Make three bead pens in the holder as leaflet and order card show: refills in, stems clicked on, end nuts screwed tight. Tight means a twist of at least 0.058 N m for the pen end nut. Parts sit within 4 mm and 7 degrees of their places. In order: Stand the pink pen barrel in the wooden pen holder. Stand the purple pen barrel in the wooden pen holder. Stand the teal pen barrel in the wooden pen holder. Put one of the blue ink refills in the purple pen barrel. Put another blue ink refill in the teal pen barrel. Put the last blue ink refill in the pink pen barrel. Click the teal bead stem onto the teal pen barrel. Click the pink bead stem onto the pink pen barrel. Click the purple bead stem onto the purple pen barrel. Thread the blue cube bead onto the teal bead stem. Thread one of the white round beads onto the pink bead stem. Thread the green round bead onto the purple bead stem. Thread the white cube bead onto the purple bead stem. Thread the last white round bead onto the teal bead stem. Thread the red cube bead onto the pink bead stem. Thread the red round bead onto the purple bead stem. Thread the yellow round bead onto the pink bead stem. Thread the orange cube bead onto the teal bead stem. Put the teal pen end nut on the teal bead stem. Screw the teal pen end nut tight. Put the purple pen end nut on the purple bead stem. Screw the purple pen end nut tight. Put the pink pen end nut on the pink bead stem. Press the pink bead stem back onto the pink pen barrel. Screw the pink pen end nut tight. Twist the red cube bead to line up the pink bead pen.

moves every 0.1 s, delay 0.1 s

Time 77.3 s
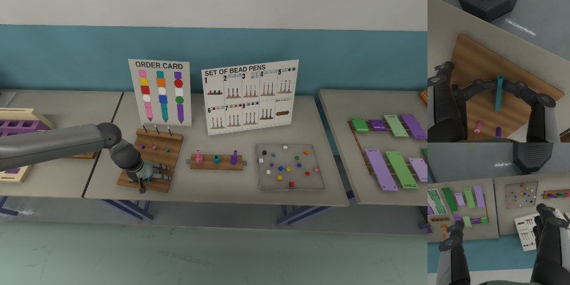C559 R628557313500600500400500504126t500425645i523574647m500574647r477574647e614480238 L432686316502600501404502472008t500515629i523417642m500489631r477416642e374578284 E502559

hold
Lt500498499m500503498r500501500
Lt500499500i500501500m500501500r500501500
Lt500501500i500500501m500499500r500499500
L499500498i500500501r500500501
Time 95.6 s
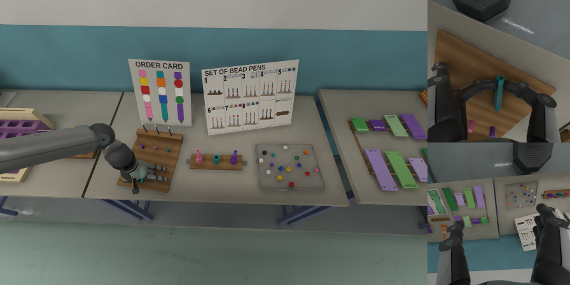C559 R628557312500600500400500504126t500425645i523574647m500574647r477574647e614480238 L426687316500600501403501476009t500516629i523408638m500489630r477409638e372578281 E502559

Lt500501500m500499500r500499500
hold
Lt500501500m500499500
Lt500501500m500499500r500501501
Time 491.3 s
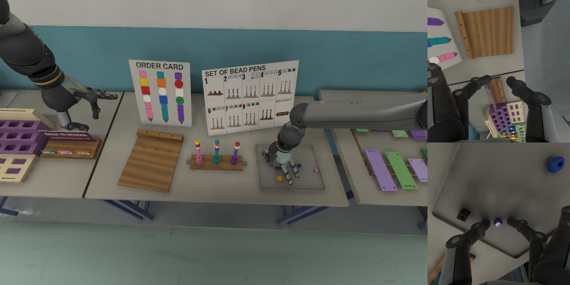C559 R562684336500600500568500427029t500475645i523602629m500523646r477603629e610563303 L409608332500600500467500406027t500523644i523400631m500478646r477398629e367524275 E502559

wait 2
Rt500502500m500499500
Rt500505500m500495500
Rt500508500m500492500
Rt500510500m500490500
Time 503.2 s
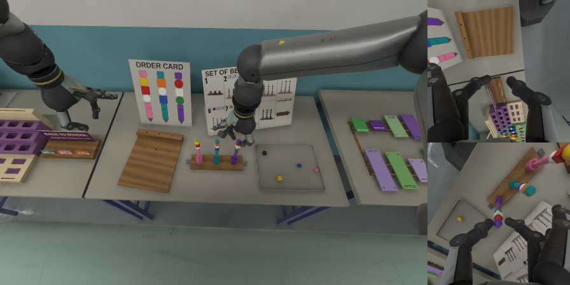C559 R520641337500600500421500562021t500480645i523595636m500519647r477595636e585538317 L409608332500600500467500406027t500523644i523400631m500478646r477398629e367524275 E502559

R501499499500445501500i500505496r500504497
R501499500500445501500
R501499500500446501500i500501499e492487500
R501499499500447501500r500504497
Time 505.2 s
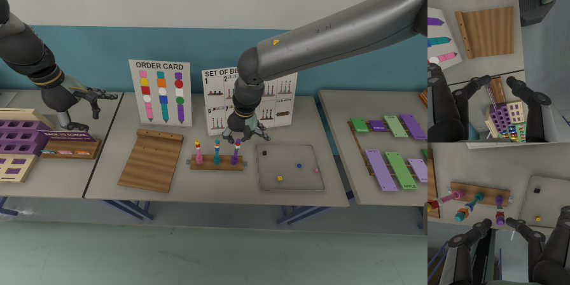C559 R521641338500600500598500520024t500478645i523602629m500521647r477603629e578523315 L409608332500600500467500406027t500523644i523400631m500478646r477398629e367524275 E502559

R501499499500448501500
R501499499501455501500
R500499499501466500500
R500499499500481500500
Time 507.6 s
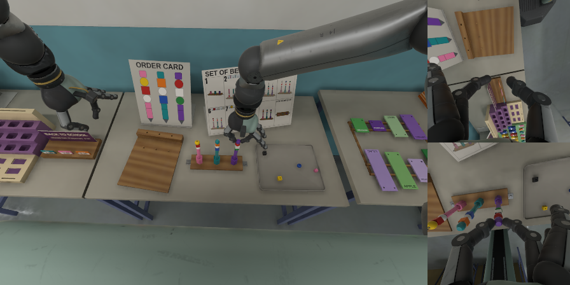C559 R521641338500600500598500482012t500484645i523591638m500514647r477592638e583531316 L409608332500600500467500406027t500523644i523400631m500478646r477398629e367524275 E502559

R501500498500554499500
R500500498500553499500e503510501
R500500499500554499500
R500500499500554499500
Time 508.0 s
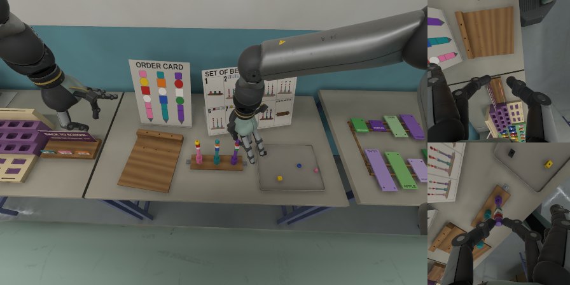C559 R521641338500600500563500422012t500484645i523591638m500514647r477592638e585536316 L409608332500600500467500406027t500523644i523400631m500478646r477398629e367524275 E502559

R501500499500553499500e501510501
R501500499500553499500e497500501
R500500499500554499500
R500500498500553499500e500500500
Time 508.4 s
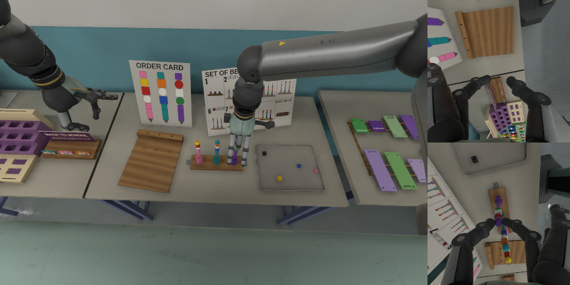C559 R521641338500600500486500401012t500484645i523591638m500514647r477592638e585540317 L409609332500600500467500406027t500523644i523400631m500478646r477398629e367524275 E502559

R501500499500553500500e498499500
R501500499500553499500
R501500500500553499500e497501501
R501500499500554499500e499497500
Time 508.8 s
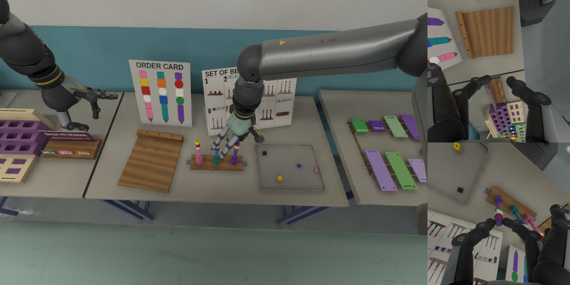C559 R520641338500600500414500450012t500484645i523591638m500514647r477592638e586541317 L409609332500600500467500406027t500523644i523400631m500478646r477398629e367524275 E502559

R501499499501552499500e501500500
R501499499500552499500e500499500
R501500500500553500500
R501500500500554499500e498503501
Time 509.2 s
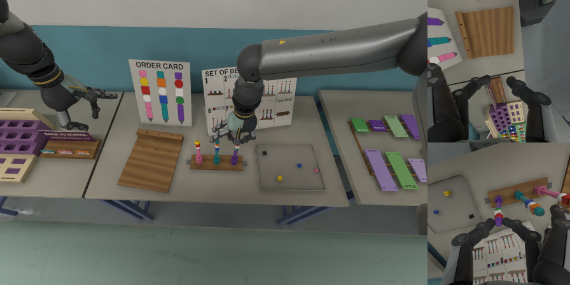C559 R520640338500600500404500528012t500484645i523591638m500514647r477592638e585539317 L409608332500600500467500406027t500523644i523400631m500478646r477398629e367524275 E502559

R501500499500554499500e498498501
R501500499500551499500
R501500499500545499500
R502500499500534500500e501505500
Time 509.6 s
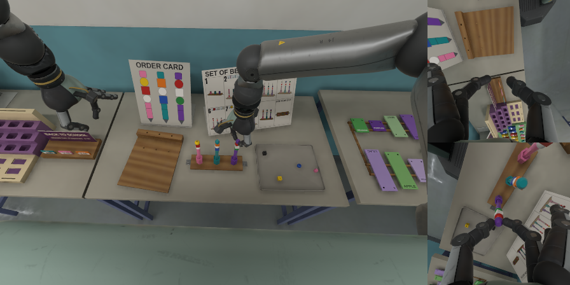C559 R520641338500600500445500584012t500484645i523591638m500514647r477592638e586541317 L409608332500600500467500406027t500523644i523400631m500478646r477398629e367524275 E502559

R502500499501519500500
hold
R501500498500501500500
hold
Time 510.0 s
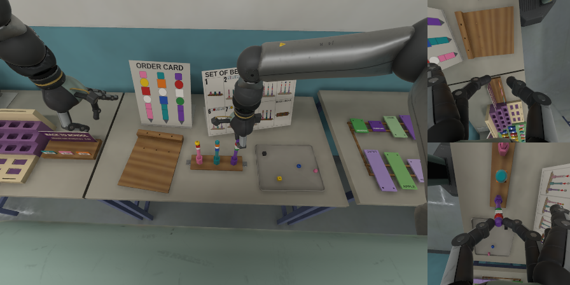C559 R520642338500600500485500599012t500484645i523591638m500514647r477592638e586543317 L409609332500600500467500406027t500523644i523400631m500478646r477398629e367525275 E502559

hold
R501499499500498500500t500503499m500496499
R501499499500496500500t500501500m500499500
R501500499500494501500t500499500m500501500
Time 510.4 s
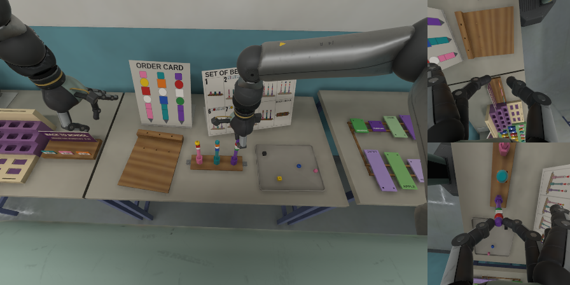C559 R521642338500600500483500599012t500484645i523591638m500514647r477592638e586542317 L409609332500600500467500406027t500523644i523400631m500478646r477398629e367525275 E502559

R501500499500491501500
R501499499500483500500t500499500m500501500
R500499499500474500500t500498500m500501500
R500499499500462501500t500497500m500503500
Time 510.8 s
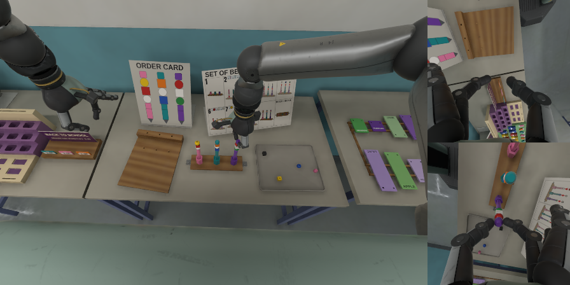C559 R520642338500600500468500595015t500483645i523591638m500515647r477592638e586542317 L409609332500600500467500406027t500523644i523400631m500478646r477398629e367525275 E502559

R500499499501452501500t500495500i500504498m500505500r500503497
R500499498501448501500t500497500i500507495r500507495e494487500
R501499498500446501500i500508494r500508493
R500498499500446501500r500507495
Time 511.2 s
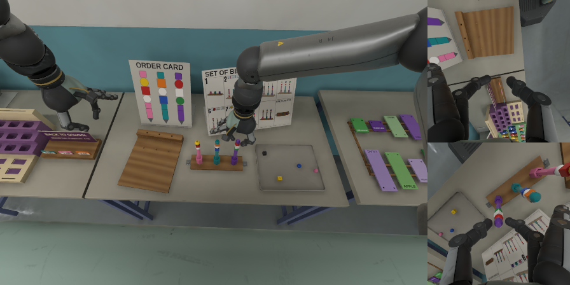C559 R520642338500600500416500554022t500479645i523596635m500519647r477595635e584537317 L409609332500600500467500406027t500523644i523400631m500478646r477398629e367524275 E502559

R500498499500447501500i500507494r500503497e493487500
R501499499500447501500i500504496r500504496
R501499499500446501500i500503497
R501499498500446501500e492486499
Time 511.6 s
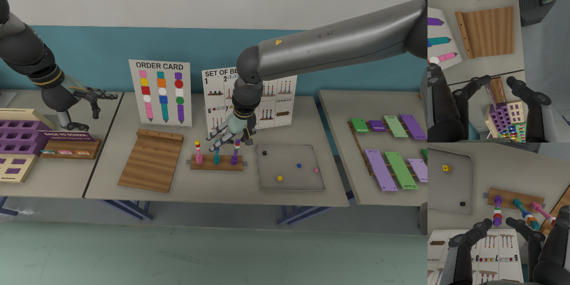C559 R520641338500600500406500466024t500479645i523601631m500521647r477602630e582532316 L409608332500600500467500406027t500523644i523400631m500478646r477398629e367524275 E502559

R501499498501446501500m500499499
R501499499501446501500
R501499499500447501500e490487499
R501499499500446501500e494491499
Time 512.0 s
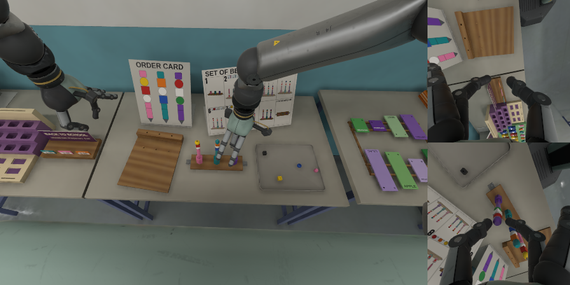C559 R520641338500600500460500408023t500479645i523602629m500519646r477603629e579526316 L409608332500600500467500406027t500523644i523400631m500478646r477398629e367524275 E502559

R501499499500446501500e497498500
R502500499500447501500e499503501
R502499499501446501500e500500500
R502499499501446501500e501501500
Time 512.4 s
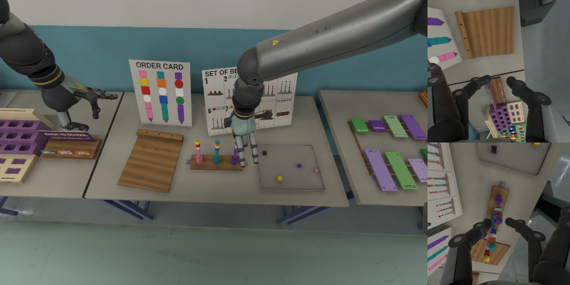C559 R521641338500600500540500408023t500479645i523602629m500519646r477603629e577524316 L409608332500600500467500406027t500523644i523400631m500478646r477398629e367524275 E502559

R501499499501446501500e499500500
R501499499500446501500e499502501
R501499499500446500500e498502501
R501500500501447501500e499502501
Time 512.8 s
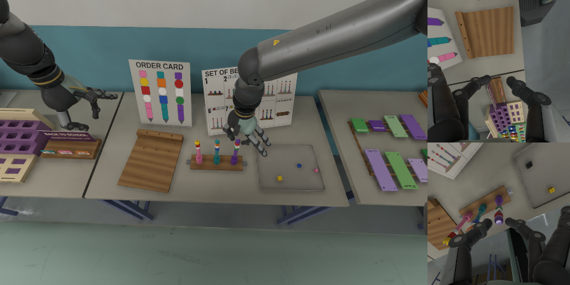C559 R521641338500600500594500467023t500479645i523602629m500519646r477603629e578523315 L409608332500600500467500406027t500523644i523400631m500478646r477398629e367524275 E502559

R501500500501447501500e498502501
R501499499500447501500e499502501
R501499498500446501500e498500500
R501499499500446501500
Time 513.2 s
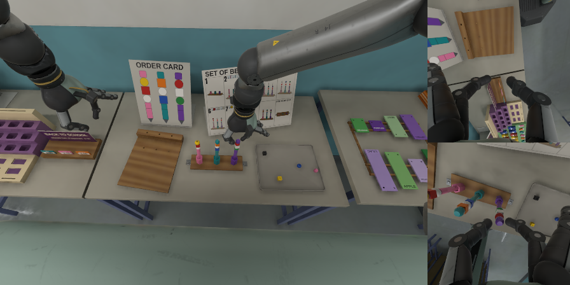C559 R521641338500600500589500545023t500479645i523602629m500519646r477603629e578524316 L409608332500600500467500406027t500523644i523400631m500478646r477398629e367524275 E502559

R500499499501447501500
R500499500501454501500
R500499499500465500500
R501499499500482500500
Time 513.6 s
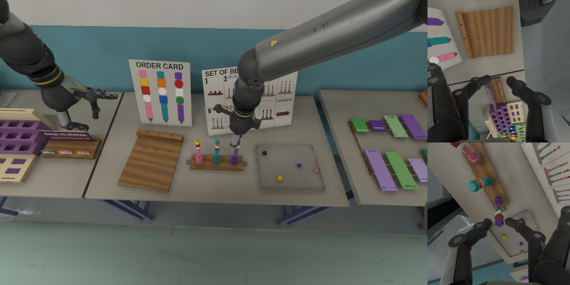C559 R521641338500600500536500593023t500479645i523602629m500519646r477603629e575520315 L409608332500600500467500406027t500523644i523400631m500478646r477398629e367524275 E502559

hold
R501500499500499500500
R501499499
hold
